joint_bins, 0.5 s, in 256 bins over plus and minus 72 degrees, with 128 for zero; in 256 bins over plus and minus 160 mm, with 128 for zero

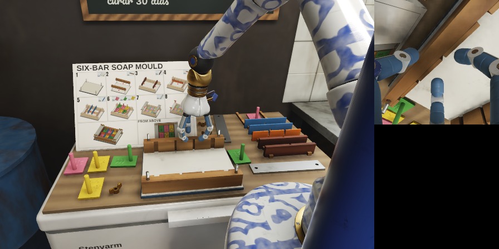R joints -3 38 24 103 -19 38 -152, 512 199 932, 7 9 -99, -98 -16 -8, 45, tips 0 -33 146, 27 17 146, -23 14 145. Torso joints 585. Base. Camera -184 301 1336, 88 -11 -46, -12 -99 1

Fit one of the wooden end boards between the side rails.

133 114 123 133 142 136 155 43 128 136 126 119 124 125 135 124 126 128 128 128 128
